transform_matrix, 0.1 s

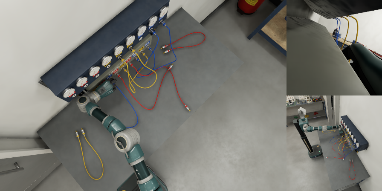R 709 -435 172, 12 -61 -79, -20 -79 58, 10, tips 14 30 125, 24 54 126, 7 56 125, -10 43 56, -22 42 51. Base. Camera 327 -328 1322, 16 -15 -97, -69 -72 0
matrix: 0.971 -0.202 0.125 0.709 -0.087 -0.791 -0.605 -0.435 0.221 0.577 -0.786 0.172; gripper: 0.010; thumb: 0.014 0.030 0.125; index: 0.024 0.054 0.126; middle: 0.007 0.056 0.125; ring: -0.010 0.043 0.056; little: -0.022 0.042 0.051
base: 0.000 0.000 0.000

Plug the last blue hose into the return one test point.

matrix: 0.971 -0.203 0.128 0.710 -0.085 -0.790 -0.608 -0.435 0.224 0.579 -0.784 0.173; gripper: 0.000; thumb: 0.021 0.062 0.112; index: 0.019 0.037 0.118; middle: 0.005 0.043 0.118; little: -0.021 0.042 0.051
